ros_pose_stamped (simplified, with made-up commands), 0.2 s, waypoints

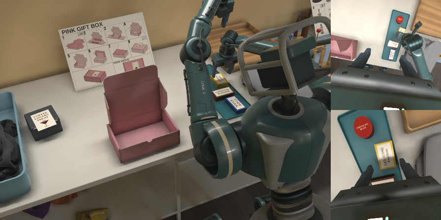R 636 -139 852, 24 0 -97, -6 -100 -1, 73. L 526 -23 1166, 26 1 -97, 2 -100 -1, 80. Base. Camera -624 611 1823, 73 -27 -63, -38 -93 -4
right_pose: {position: {x: 0.6359, y: -0.1389, z: 0.8520}, orientation: {x: -0.992, y: 0.032, z: -0.122, w: 0.003}}
right_gripper: {position: 0.0733}
left_pose: {position: {x: 0.5262, y: -0.0232, z: 1.1659}, orientation: {x: -0.991, y: -0.010, z: -0.132, w: 0.004}}
left_gripper: {position: 0.0799}
base: {forward: 0.0000, left: 0.0000, turn_left: 0.000}

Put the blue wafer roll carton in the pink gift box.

right_pose: {position: {x: 0.6532, y: -0.1382, z: 0.8459}, orientation: {x: -0.991, y: 0.036, z: -0.126, w: 0.004}}
left_pose: {position: {x: 0.5261, y: -0.0232, z: 1.1658}, orientation: {x: -0.991, y: -0.010, z: -0.132, w: 0.004}}
base: {forward: -0.0001, left: 0.0002, turn_left: 0.000}
